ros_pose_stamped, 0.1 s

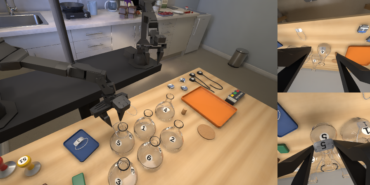R 477 -63 120, 36 3 -93, -4 100 1, 44. L 324 298 212, 41 -20 -89, 42 91 -1, 56. Camera 761 -245 591, -52 54 -67, 66 75 9
right_pose: {position: {x: 0.4773, y: -0.0631, z: 0.1196}, orientation: {x: -0.021, y: 0.983, z: 0.011, w: 0.184}}
right_gripper: {position: 0.0441}
left_pose: {position: {x: 0.3244, y: 0.2981, z: 0.2121}, orientation: {x: 0.208, y: 0.949, z: -0.057, w: 0.230}}
left_gripper: {position: 0.0562}

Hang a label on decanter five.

right_pose: {position: {x: 0.4782, y: -0.0643, z: 0.0914}, orientation: {x: -0.001, y: 0.988, z: 0.003, w: 0.157}}
right_gripper: {position: 0.0415}
left_pose: {position: {x: 0.3245, y: 0.2980, z: 0.2121}, orientation: {x: 0.208, y: 0.949, z: -0.057, w: 0.230}}
left_gripper: {position: 0.0561}
